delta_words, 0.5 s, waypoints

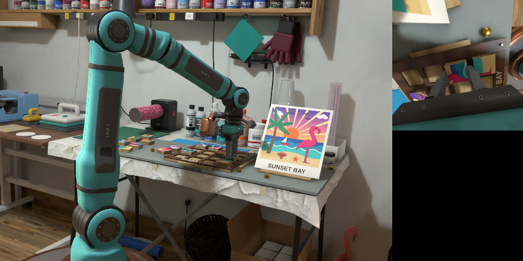R 157 383 1528, 0 100 0, -47 0 -88, 47. Camera 440, 1 19 98, 100 -5 0

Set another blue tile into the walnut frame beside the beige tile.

R down 12 away 1 tipaway 0 open 15
